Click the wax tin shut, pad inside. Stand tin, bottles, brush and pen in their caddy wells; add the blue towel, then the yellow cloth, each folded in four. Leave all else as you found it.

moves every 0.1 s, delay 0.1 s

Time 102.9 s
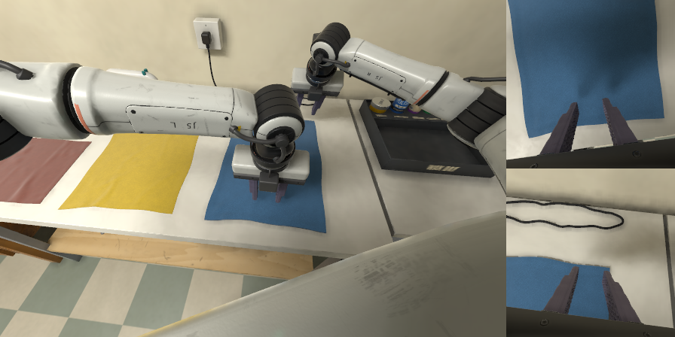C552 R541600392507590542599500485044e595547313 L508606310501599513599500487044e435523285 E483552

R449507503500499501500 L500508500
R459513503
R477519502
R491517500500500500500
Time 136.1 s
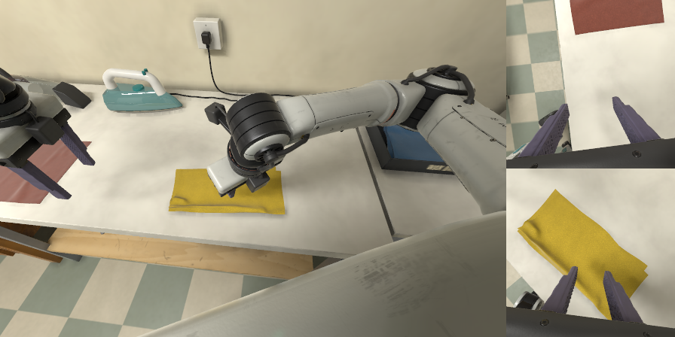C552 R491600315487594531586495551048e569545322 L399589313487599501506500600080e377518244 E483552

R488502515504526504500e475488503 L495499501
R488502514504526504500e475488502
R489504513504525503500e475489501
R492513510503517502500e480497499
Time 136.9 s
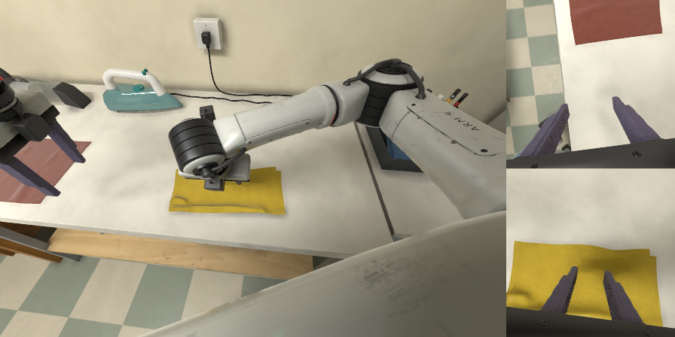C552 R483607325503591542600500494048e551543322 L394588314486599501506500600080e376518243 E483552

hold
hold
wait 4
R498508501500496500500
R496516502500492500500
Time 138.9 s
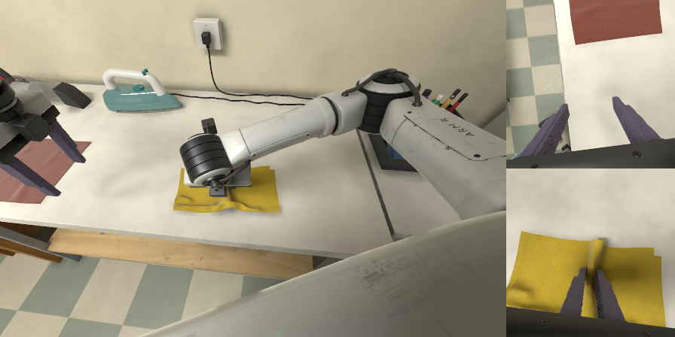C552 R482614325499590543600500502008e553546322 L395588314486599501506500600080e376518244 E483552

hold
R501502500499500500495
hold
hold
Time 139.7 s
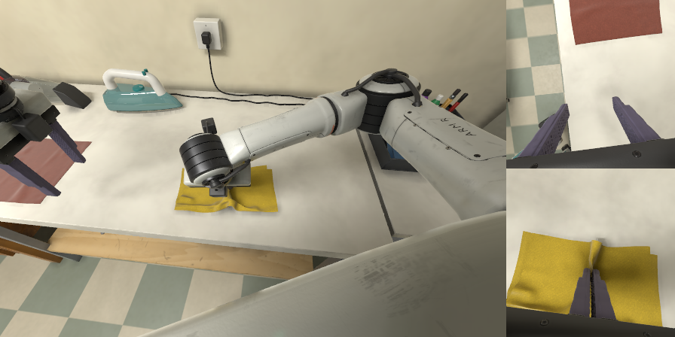C552 R482614325499591542600500502004e553546322 L395588314486599501506500600080e376518243 E483552

R499461500
R500453501e498471502
R500451501e500459501 Le500500500
R500452500e501453499
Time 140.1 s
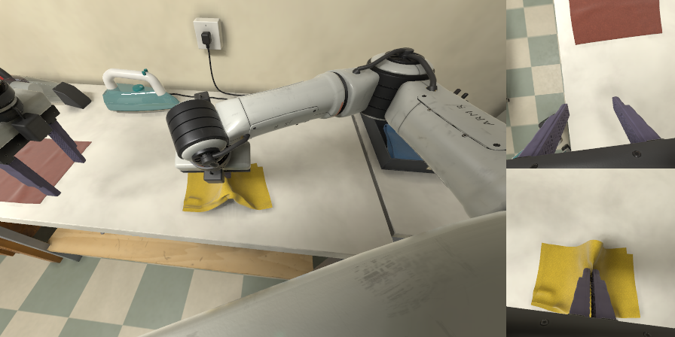C552 R482597325499591542600500502004e553537323 L395588314486599501506500600080e376518243 E483552

R500459500e502459497
R500470500e501474497
R500484500
hold
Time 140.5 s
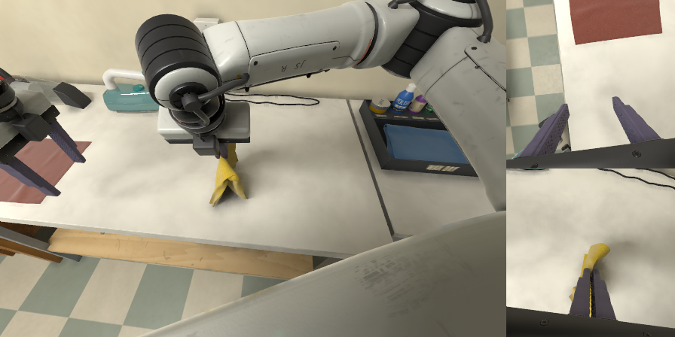C552 R482580325499591542600500502004e553520322 L395588314486599501506500600080e376518243 E483552

hold
hold
hold
R512498505
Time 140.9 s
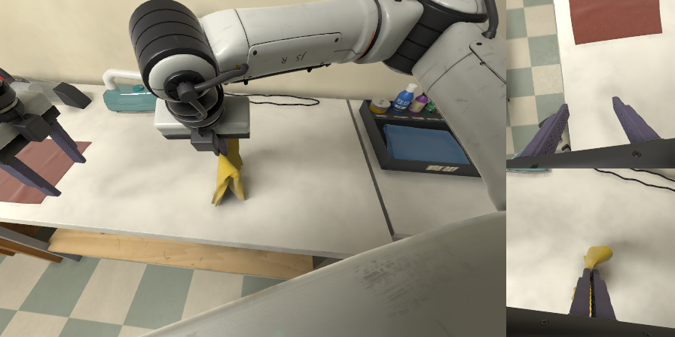C552 R482579325499591542600500502004e553520322 L395588314486599501506500600080e376518243 E483552

R526496511500501500500
R538495516500502500500
R546494519500502500500
R549493521
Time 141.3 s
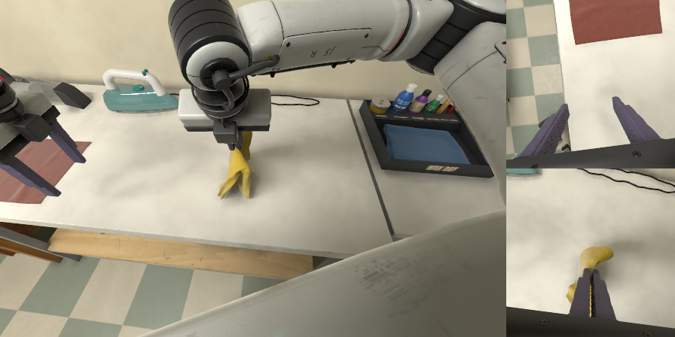C552 R492577329500591542600500501004e564520322 L395588314486599501506500600080e376518243 E483552

R549493521500502500500
R549493521
R549493521500502499500
R550493521500502499500
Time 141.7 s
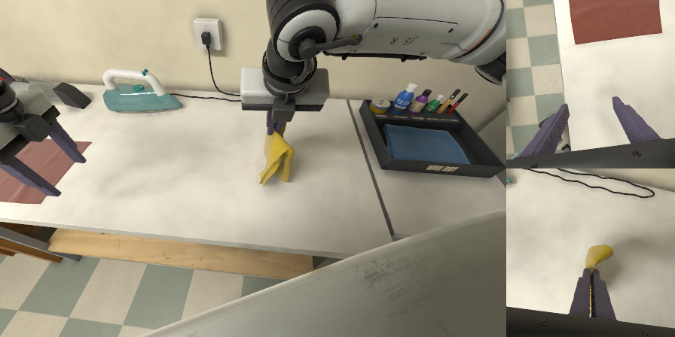C552 R514574339500591542600501499004e588522316 L395588314486599501506500600080e376518243 E483552

R550493521500502499500e543502474
R549493521500502499500
R549492521500502500500
R550493521500502500500
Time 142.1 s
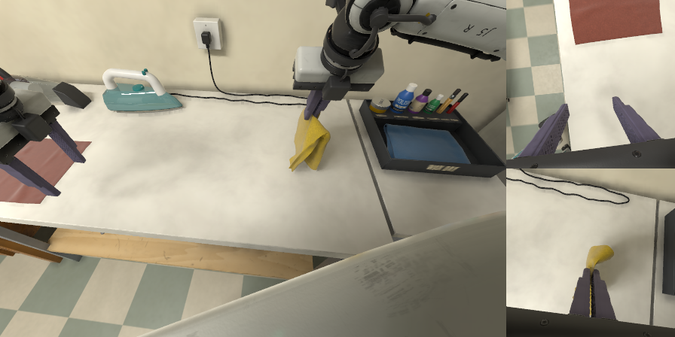C552 R536571348501591542600500496004e607523305 L395588314486599501506500600080e376518243 E483552

R550493521500502499500
R549493521501502499500
R549493521501502500500
R549493520500502500500
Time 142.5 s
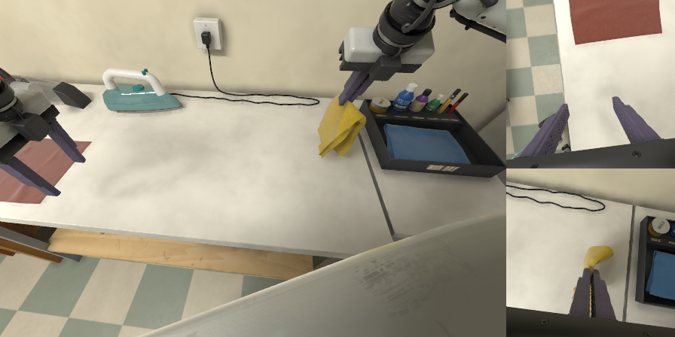C552 R558567358502591542600500493004e619527294 L395588314486599501506500600080e376518243 E483552

R549493519500502499500
R551495516
R552497511501501499500
R553499504501501500500
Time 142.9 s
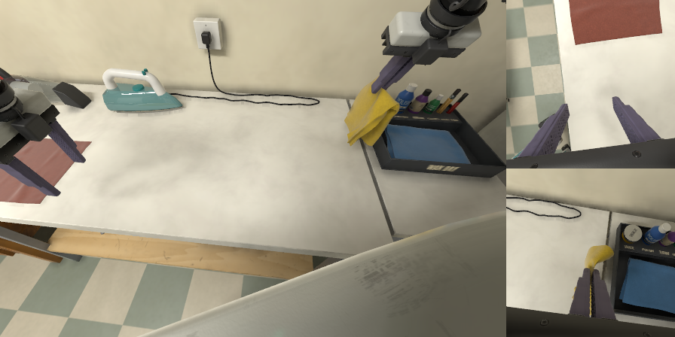C552 R580565366504591542600500491004e625529285 L395588314486599501506500600080e376518243 E483552

R552502499
R548510496
R543518496
R539523496
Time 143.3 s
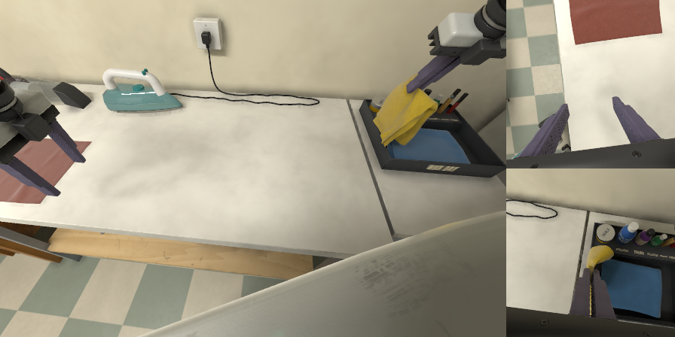C552 R603566366503591542600501491004e631531274 L395588314486599501506500600080e376518243 E483552

R537524496
R538522496
R539518496e504506486 Le500499500
R539518496
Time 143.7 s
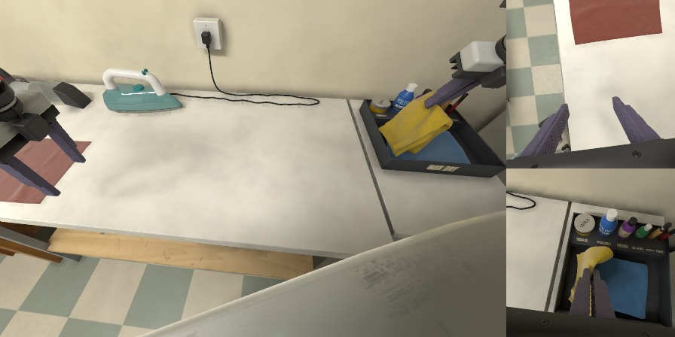C552 R620577365504591542600500491004e634533265 L395588314486599501506500600080e376518243 E483552

R537520496
R536524495
R534524496
R532525497
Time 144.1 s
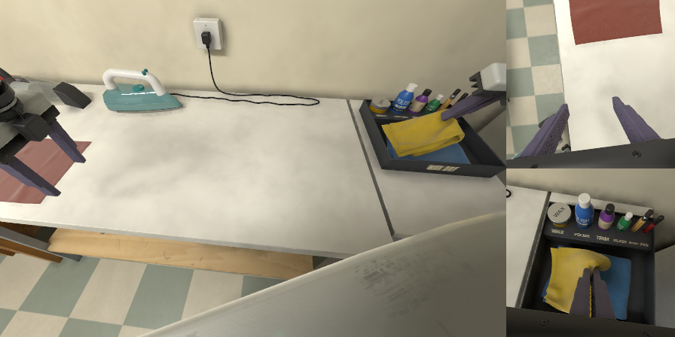C552 R637586363503591542600501491004e635535260 L395588314486599501506500600080e376517243 E483552

R530526497
R529527497
R527526497
R523523497
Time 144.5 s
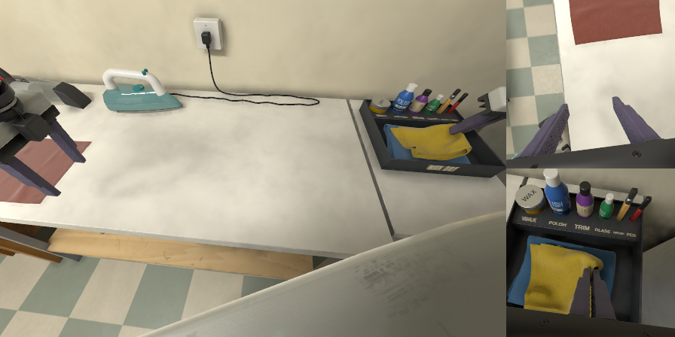C552 R651598362504591542600501491004e635535259 L395588314486599501506500600080e376517243 E483552

R518518498
R510510499500501499500
R503503500
hold
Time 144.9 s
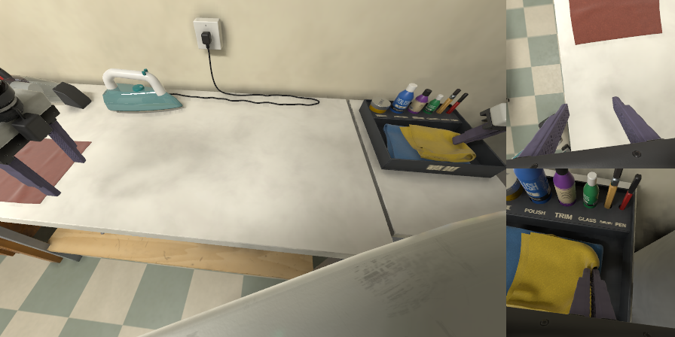C552 R659606361504591542600500490004e635535261 L395588314486599501506500600080e376517243 E483552

hold
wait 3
R500500501
hold
hold
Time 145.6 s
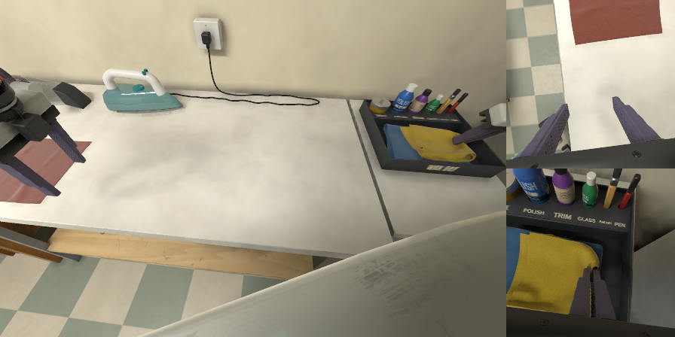C552 R659606361505591542599500490004e635534261 L395588314486599501506500600080e376517243 E483552

hold
R500500500500500500520
R500499500
hold
R500499500
hold
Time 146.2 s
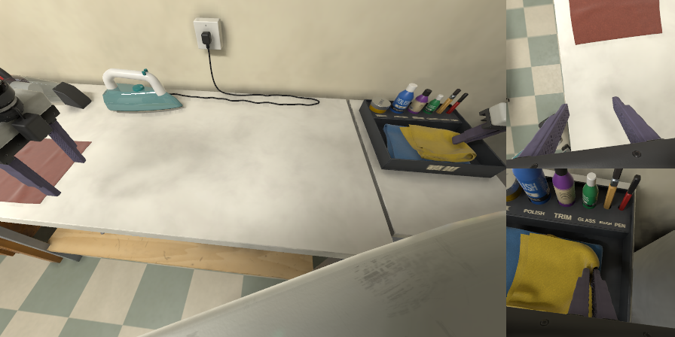C552 R659605361505591542599500490017e635534261 L395588314486599501506500600080e376517243 E483552

R502499500
R509495499
R516488498500500500540
R513475498500500500540
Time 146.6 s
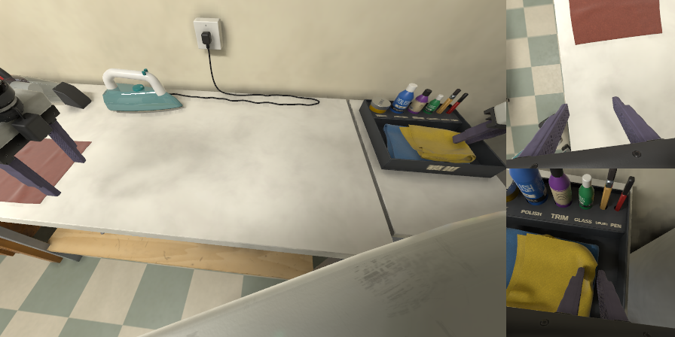C552 R662603361505591542599500490034e635534261 L395588314486599501506500600080e376517243 E483552

R503463497500500500540
R485464493500500500540e501503488
R469471488500500500540e503506482 L500500500
R461477487500500500540
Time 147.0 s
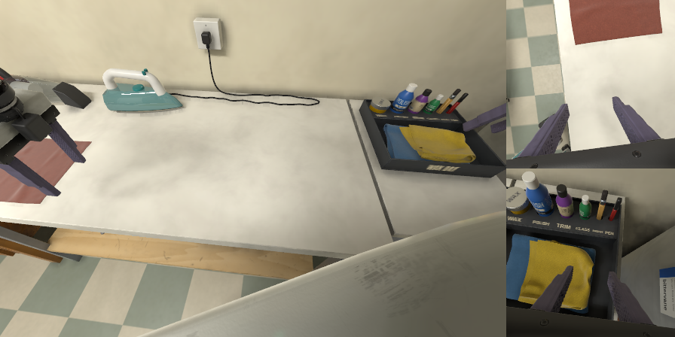C552 R659589358504590542599500490064e635535259 L395588314486599501506500600080e376517243 E483552

R460481487500500500540
R467485489499500501520
R477490492
R487496496
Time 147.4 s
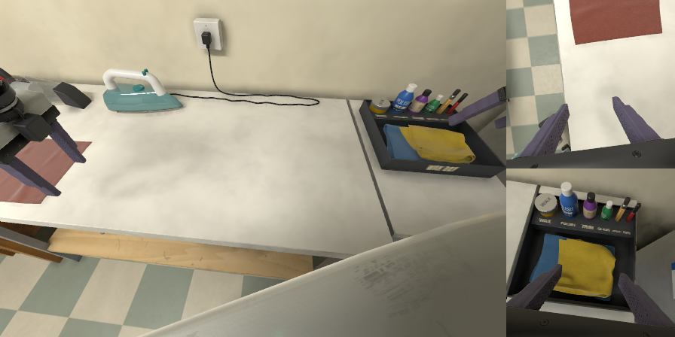C552 R644581353505590543599500489109e636536251 L395588314486599501506500600080e376518244 E483552

hold
R499500500500499500500
hold
hold
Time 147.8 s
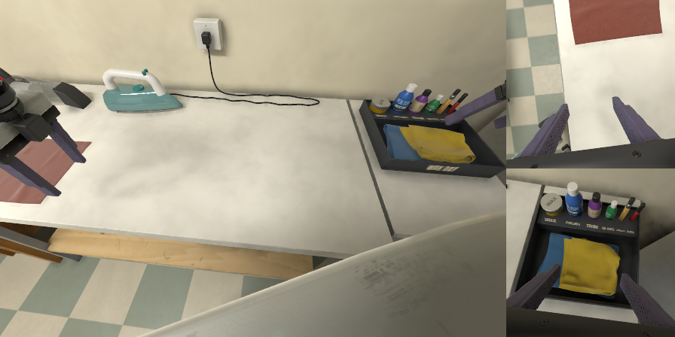C552 R642580352504591542599500490110e636536250 L395588314486599501506500600080e376518243 E483552

hold
hold
hold
hold
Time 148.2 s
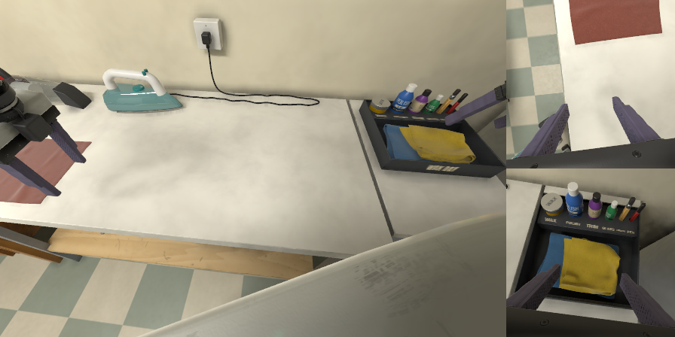C552 R642580352504591542600500490110e636536250 L395588314486599501506500600080e376518243 E483552

hold
hold
hold
hold
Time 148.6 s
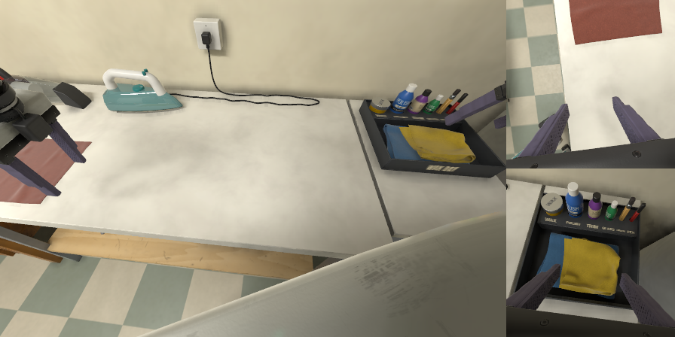C552 R642580352504591542600500490110e636536250 L395588314486599501506500600080e376518243 E483552

done
